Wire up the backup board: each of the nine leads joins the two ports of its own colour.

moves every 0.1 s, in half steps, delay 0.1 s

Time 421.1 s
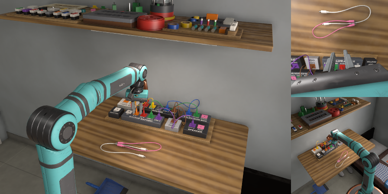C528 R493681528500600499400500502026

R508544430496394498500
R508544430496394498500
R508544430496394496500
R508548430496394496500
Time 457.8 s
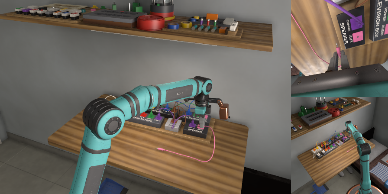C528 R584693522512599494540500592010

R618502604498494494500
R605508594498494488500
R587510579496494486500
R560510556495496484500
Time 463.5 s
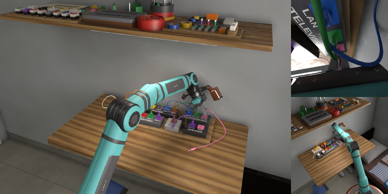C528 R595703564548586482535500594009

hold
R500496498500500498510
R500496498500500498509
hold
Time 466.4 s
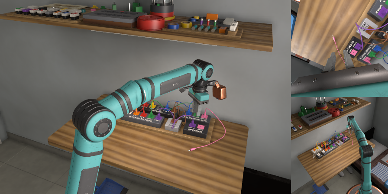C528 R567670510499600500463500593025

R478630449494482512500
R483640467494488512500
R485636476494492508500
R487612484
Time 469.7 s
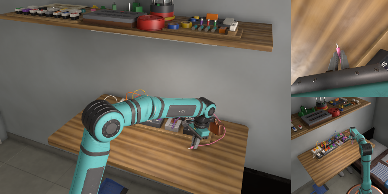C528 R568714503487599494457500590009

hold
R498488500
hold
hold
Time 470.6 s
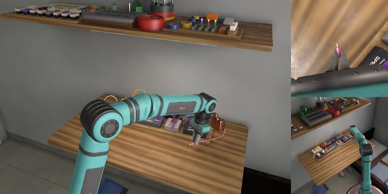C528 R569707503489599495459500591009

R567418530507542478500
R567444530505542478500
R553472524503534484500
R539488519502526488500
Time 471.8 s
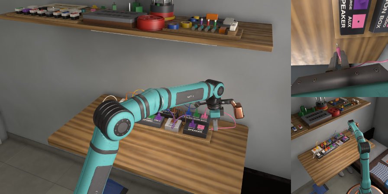C528 R597695515520598496519500598009

R515530518493520474500
R507548524489520466500
R493554522489516466500
R483546519491508472500
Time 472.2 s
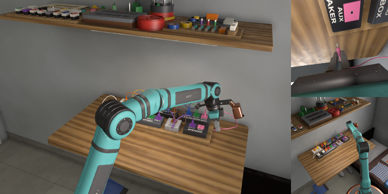C528 R601701519534593488532500595009

R482528509495502482500
hold
hold
hold
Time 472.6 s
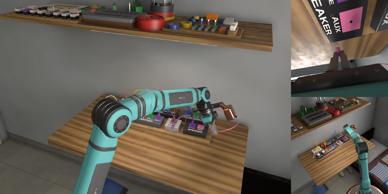C528 R599705521543589485534500594009

hold
R488498502500500500508
R478496507
R470490509
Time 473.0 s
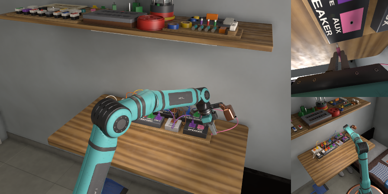C528 R598706521543589485534500594010

R470484511
R472480509
R474480509500502502508
R470480509
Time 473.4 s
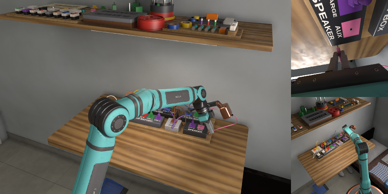C528 R594704522543589485534500594010

R472480509
R484482505500500500500
R498482500
R506472496
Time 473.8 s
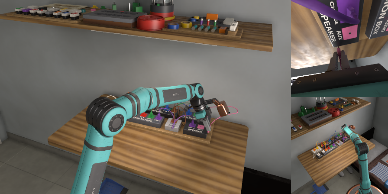C528 R591701523542589484535500594010

R506462496
R502464496
hold
R500490500
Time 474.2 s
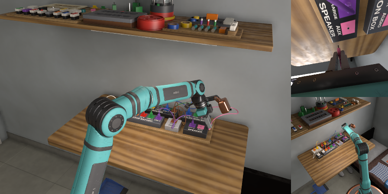C528 R592696523542589484535500594010

hold
hold
hold
hold
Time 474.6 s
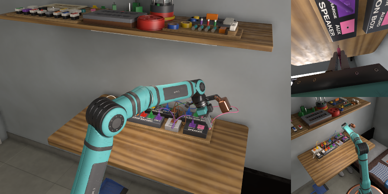C528 R592696523542589484535500594010

R486488512496500490490
R475480531493500480500
R458478557491500476500
R450484572493500480500
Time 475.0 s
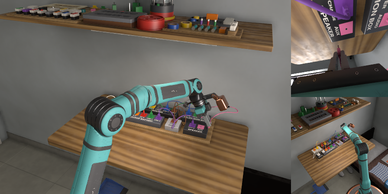C528 R590695526548586482535500594009

R456500568496500488500
R468514549
R483516527
hold
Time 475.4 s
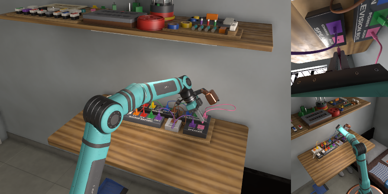C528 R584695536554582480535500594009

hold
R498498498
hold
hold
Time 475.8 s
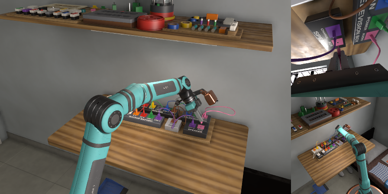C528 R583696537553582480535500594009

hold
hold
hold
hold
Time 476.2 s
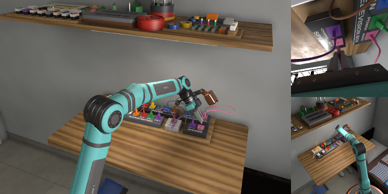C528 R583696537553582480535500594009

R500506498500500498500
R500516498
R500520498
R500520500
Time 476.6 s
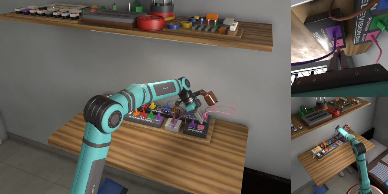C528 R583698537554582480535500594009

R500522500
R500528498
R502532498502500502500
R504534496502500504500
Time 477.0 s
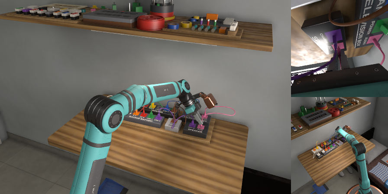C528 R583701537554581480535500594009

R504530498
R504522498
R502508498498500502500
R498496500498500500500
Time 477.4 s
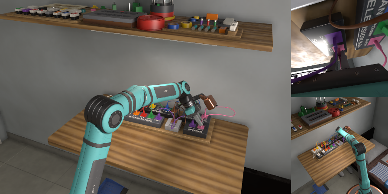C528 R583703537554582480535499594009

R498494500
hold
hold
R500494498502498498510
R500494498500500498509
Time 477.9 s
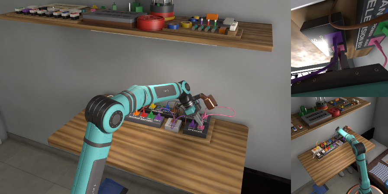C528 R583703537554582479535500594009

hold
R498496498500500500500
R496494500
R490474500
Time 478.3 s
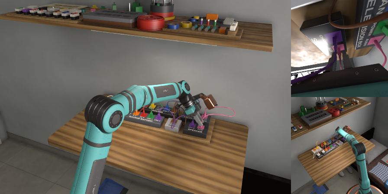C528 R583702537554581480535500594018

R484448505502500502500
R478408507504500512500
R474376507509500522500
R472354507511500534500
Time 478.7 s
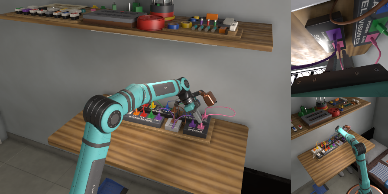C528 R582696538553583481535500594018

R468346503513498538512
R456362488513492538500
R439386466511486534500
R414422435509476528500
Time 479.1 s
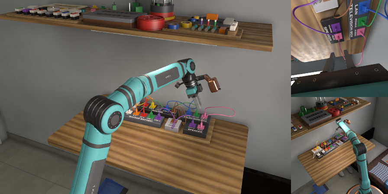C528 R577672539536592487534500594030

R395454412507468522500
R380478396505462518500
R376488390503460516500
R376492388501460516500
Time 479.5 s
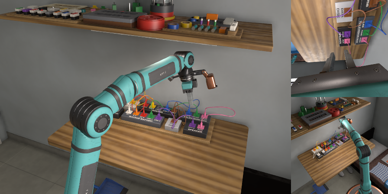C528 R561662526524597496518500598030

R378492388501460518500
R378492386499460518500
R376490386499460516500
R376492388497460516500
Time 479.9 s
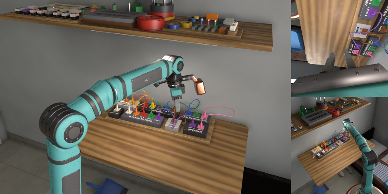C528 R541661508515599501495500600030

R376490388497460516500
R382492392497462516500
R388492398494464514500
R409494417496472512500
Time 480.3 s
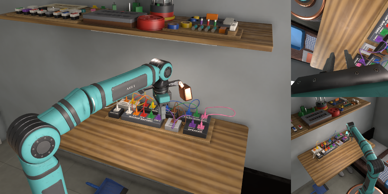C528 R521660490506600502472500596030

R432494438496478508500
R461496463
hold
R494498494498498502500
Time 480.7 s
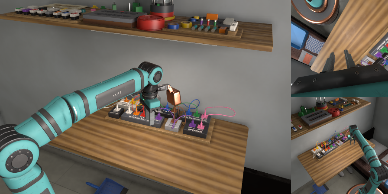C528 R508660478501600501459500591030

R498498498
hold
hold
hold
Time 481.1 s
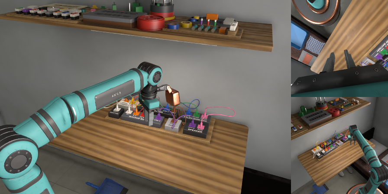C528 R508660478500600500458500591030

hold
hold
hold
hold
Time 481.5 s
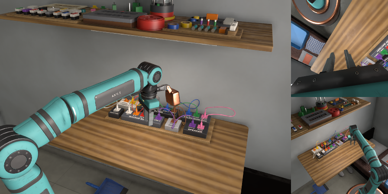C528 R508660478500600500458500591030

hold
hold
hold
hold
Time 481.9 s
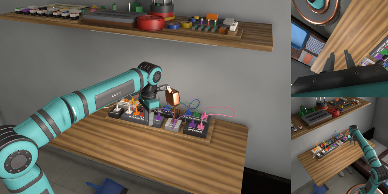C528 R508660478500600500458500591030

done
